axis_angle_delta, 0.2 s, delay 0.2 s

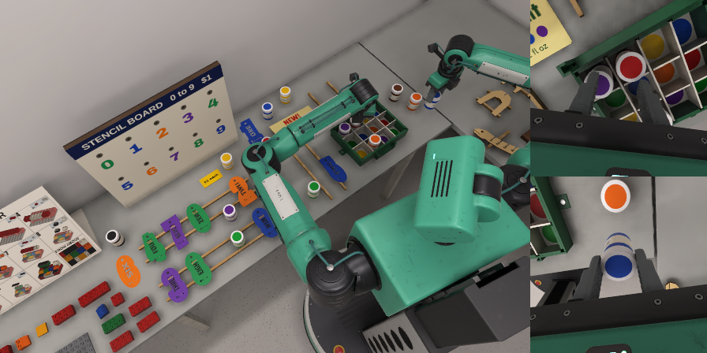R 492 -422 140, 0 0 -100, 17 -98 0, 40. L 557 -141 100, 21 -12 -97, -48 -88 1, 48. Base. Camera -45 404 1221, 43 -14 -89, -42 -90 -7

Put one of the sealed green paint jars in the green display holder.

right position: 5.4 8.8 0.4; rotation: -0.19 0.22 -0.96 0.3; gripper: 3.4
left position: -3.4 10.0 0.9; rotation: 0.10 0.60 0.79 8.6; gripper: 5.3
base: 0.0 0.0 0.0
